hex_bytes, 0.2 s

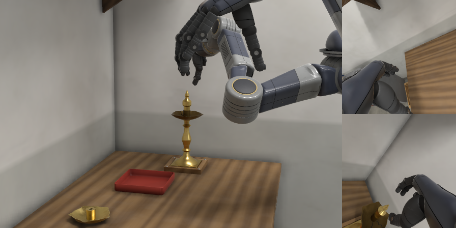R 64 216 1654, -16 94 30, -43 -34 83, 50, tips 15 14 124, 24 79 125, 6 80 125, -10 41 66, -21 39 60. L 78 83 784, 0 100 0, 100 0 7, 96, tips 15 12 123, 21 -106 124, 4 -106 125, -13 -107 122, -28 -104 102. Base. Camera 528, 0 20 98, 100 -1 0

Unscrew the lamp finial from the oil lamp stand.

7FE7FC8478647D188879B8008008008008008008008008008008008008008008007FC801801800800800000800800800800800800800800800800800800800800800800800800
